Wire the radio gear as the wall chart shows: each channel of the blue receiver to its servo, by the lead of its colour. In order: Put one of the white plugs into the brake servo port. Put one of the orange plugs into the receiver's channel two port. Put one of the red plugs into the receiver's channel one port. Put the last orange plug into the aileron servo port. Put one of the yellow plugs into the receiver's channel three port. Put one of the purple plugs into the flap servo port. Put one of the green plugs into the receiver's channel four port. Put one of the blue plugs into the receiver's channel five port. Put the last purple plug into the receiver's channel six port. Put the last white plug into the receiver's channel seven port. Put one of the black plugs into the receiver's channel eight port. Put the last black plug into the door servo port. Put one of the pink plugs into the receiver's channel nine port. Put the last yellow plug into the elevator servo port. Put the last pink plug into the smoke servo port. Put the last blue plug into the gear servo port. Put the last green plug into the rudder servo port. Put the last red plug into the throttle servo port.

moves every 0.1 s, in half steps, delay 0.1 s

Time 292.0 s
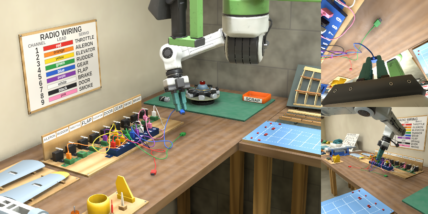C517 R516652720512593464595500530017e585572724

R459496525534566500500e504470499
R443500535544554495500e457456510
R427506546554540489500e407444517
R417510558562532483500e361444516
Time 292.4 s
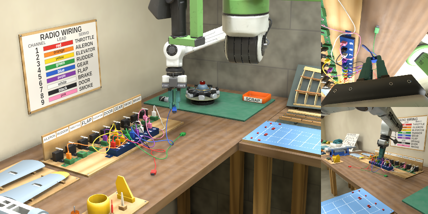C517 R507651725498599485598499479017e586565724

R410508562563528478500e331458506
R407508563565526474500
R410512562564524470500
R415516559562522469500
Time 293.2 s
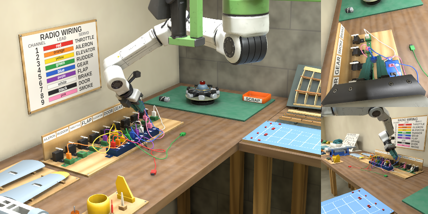C517 R472659750539570560584500445017e516569714

R489532509516502488500
R497522503508500494500
R500510500
R502502501
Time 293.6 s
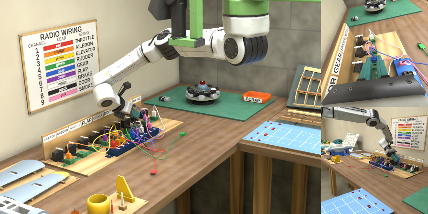C517 R468666752546558568583500444017e506582706

hold
hold
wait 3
R497510501495500494500
R495522503493500487500
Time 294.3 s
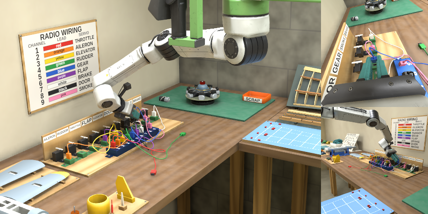C517 R468666752546558568583500444017e506582706

R495526503491500487500
R497520503493500489500
R499514504
R497510501
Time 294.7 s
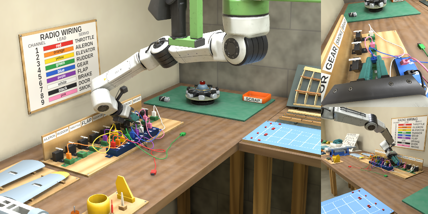C517 R467672753552557564582489444017e502589701

R497504503501500503500
R497504501504500508500
R502506501509498513500e517496514
R505508497510498516500
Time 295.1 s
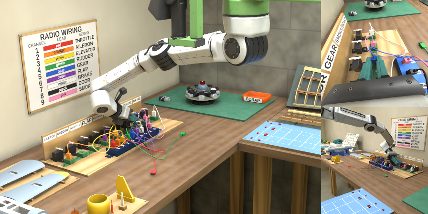C517 R467672753551557565582491443017e502590701

R504510499505500510500
R503514499
R503516499
R503518499
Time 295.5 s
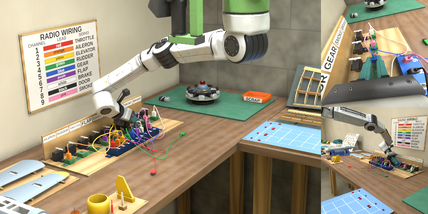C517 R467673753547556568583500444017e504589703

hold
R502510501
hold
hold
R502504501
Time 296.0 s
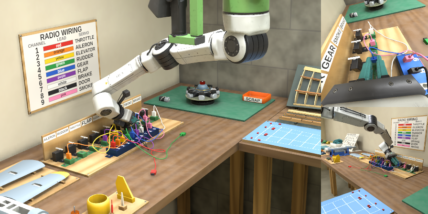C517 R467674753547556568583500444017e504590702

R502498501
R502496501499500502500
hold
hold
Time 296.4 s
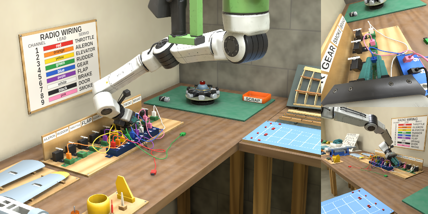C517 R467674753546558568583500444017e505589703

R500496500500500500511
hold
hold
hold
hold
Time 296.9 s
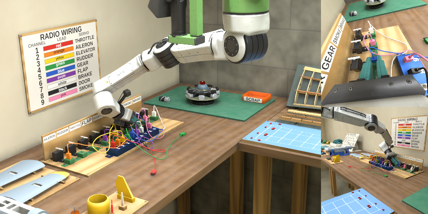C517 R467674753546558567583500444017e505589704

hold
hold
hold
R500488494
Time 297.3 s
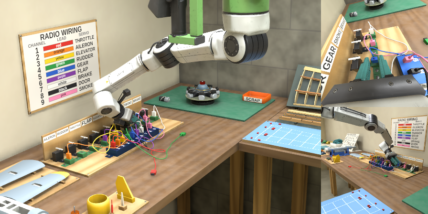C517 R467673753546558568583500444028e505589703

R497474489498496499500
R496458486495484503500
R501448484490472505500
R509444484485460508500
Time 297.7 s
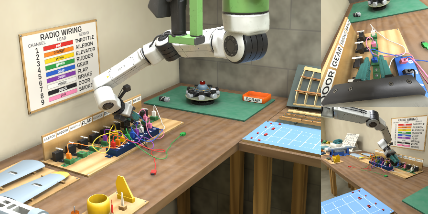C517 R466667750539560570587500451028e507583707

R517448484479448508500
R526456485475440505500
R531466487472434504500
R535478488470432501500
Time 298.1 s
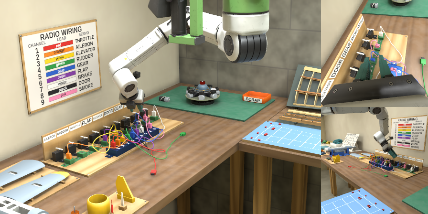C517 R470657747508572568599500489028e525563718

R537484488471430497500
R536490486471430493500
R536494486472432489500
R533498489476436488500
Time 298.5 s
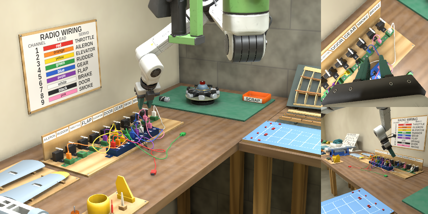C517 R479654744480586548592499540028e550550724

R528500490479442487500
R528502492481446486500
R525502493484444485500e563534507
R528502492486444485500e570562509
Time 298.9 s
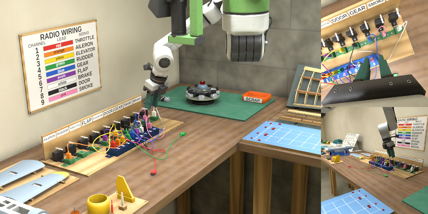C517 R485654741475594524566499575028e563547724

R530502490487440481500e556566507
R533504489489434476500e526544504
R536506486492430472500e501522503
R536504486494430471500
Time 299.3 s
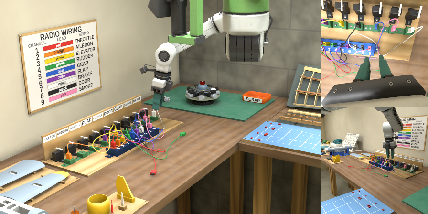C517 R492654739484599505525499597028e574558726

R536506486498432472500
R536510486503432471500
R538512487507430471500
R540514487511430472500
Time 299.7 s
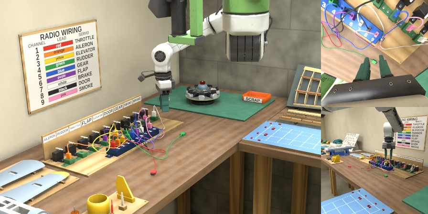C517 R500656736504600502474500596028e570558726

R540520487512432474500
R540528485515434478500
R538532487516442482500
R533532487515454486500
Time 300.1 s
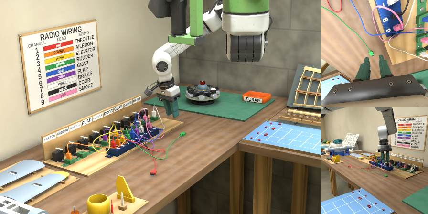C517 R509662733517597518430500571028e564555726

R526528489511468491500
R517520493506480495500e499516502
R510510495503490497500e508514502
hold
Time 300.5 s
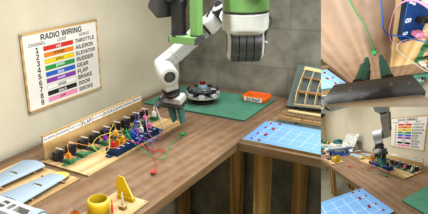C517 R514667731518594528416500554028e562555726

hold
hold
R500500500
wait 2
R504512508508500496500
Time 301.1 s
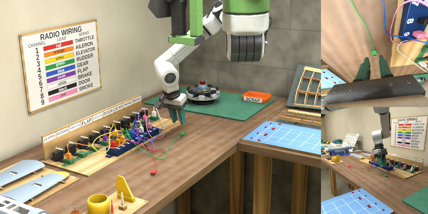C517 R514667731518594529416500554028e562556726

R510528514518500489500e472534504
R512544516526500483500e467566505
R511554518528500484500e470584503
R509550513521500488500
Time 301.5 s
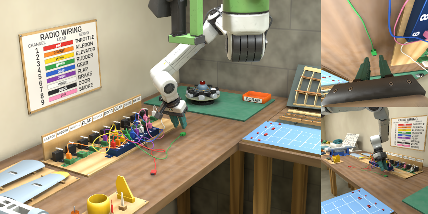C517 R516675734526587541416500554028e558563726

R505536506513500491500
R504524501
R500514500
Re506512500
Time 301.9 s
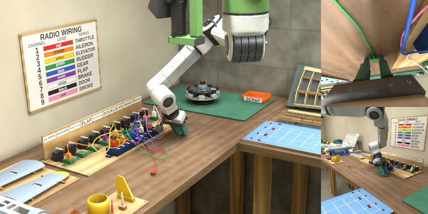C517 R517682735531582548416500554028e552573726

hold
hold
R500500500500500500472
hold
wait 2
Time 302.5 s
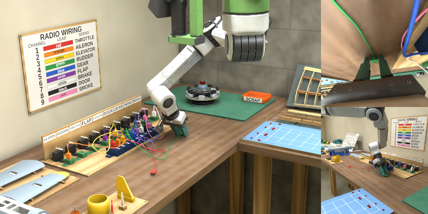C517 R517682735531582548416500554028e553575726

hold
hold
hold
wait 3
R500490500
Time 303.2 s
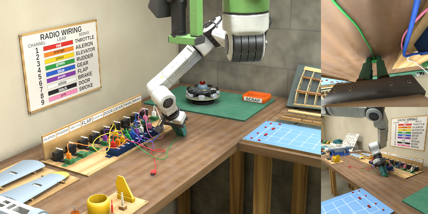C517 R517682735531582548416500554017e553575726

R500478500
R495460494497500503500
R489444488494502505500
R480430475487502507500
